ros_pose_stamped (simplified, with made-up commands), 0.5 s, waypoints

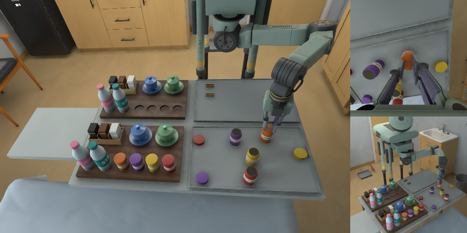R 627 177 101, 0 0 -100, 12 99 0, 20. Base. Camera 1206 -3 804, -63 -19 -76, -18 98 -10
pose: {position: {x: 0.6266, y: 0.1773, z: 0.1008}, orientation: {x: -0.060, y: -0.998, z: -0.002, w: 0.001}}
gripper: {position: 0.0200}
base: {forward: 0.0000, left: 0.0000, turn_left: 0.000}

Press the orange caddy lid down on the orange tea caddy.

pose: {position: {x: 0.6268, y: 0.1777, z: 0.0829}, orientation: {x: -0.060, y: -0.998, z: -0.002, w: 0.001}}
base: {forward: -0.0002, left: 0.0000, turn_left: 0.000}
